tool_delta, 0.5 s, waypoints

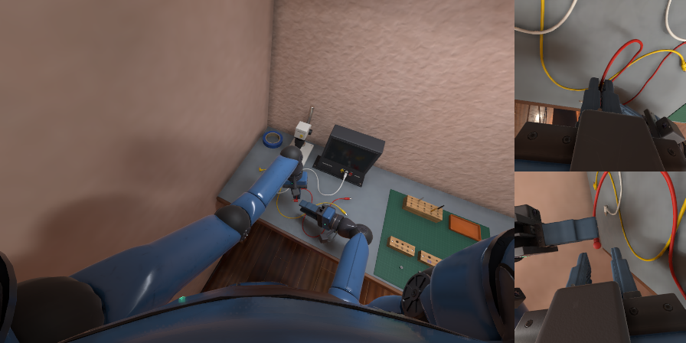R 189 762 346, -74 28 61, 24 96 -15, 30. L 168 766 401, 22 96 -17, 95 -25 -18, 7. Base. Camera 1703, 0 83 56, 100 0 0

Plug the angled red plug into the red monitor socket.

R498497528499500503500 L500500500500500500493 B500500500
